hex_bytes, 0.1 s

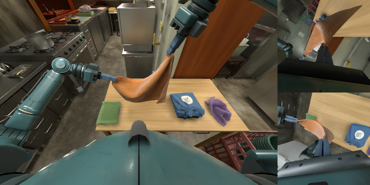R 125 163 357, -33 94 10, 81 23 54, 2. L -125 303 357, 92 39 10, -25 37 90, 3. Base. Head 0 49. Camera 1428, 0 75 66, 100 0 0

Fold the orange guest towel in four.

7FA83A84E7BC8167FDFFF7DE8187B078A87B883FD0800800800800800
